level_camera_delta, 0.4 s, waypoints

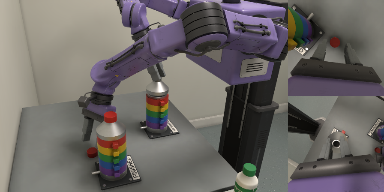R 49 322 828, 38 89 -24, -52 -1 -86, 25. L -158 484 687, -22 93 -29, -79 0 61, 52. Base. Camera 1331, 0 43 90, 100 0 0

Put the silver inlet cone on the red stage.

R500503500500500500490 L500505497 B500500500
